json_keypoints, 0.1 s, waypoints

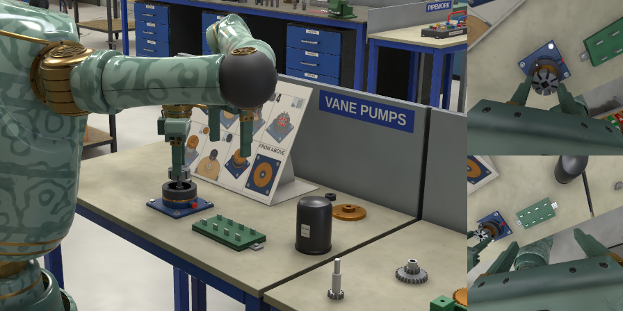R 427 -228 220, 0 0 -100, 0 -100 0, 110. L 429 7 101, -1 0 -100, -55 -84 0, 51. Base. Camera -284 -1441 659, 48 82 -31, 86 -51 0
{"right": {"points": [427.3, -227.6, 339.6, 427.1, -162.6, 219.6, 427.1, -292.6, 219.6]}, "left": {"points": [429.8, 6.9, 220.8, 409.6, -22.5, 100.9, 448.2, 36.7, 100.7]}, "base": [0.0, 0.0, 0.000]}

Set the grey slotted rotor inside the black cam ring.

{"right": {"points": [427.2, -227.9, 339.3, 427.2, -162.9, 219.3, 427.2, -292.9, 219.3]}, "left": {"points": [430.2, 7.5, 212.1, 413.0, -17.6, 92.2, 445.9, 33.0, 92.0]}, "base": [0.1, 0.4, 0.000]}
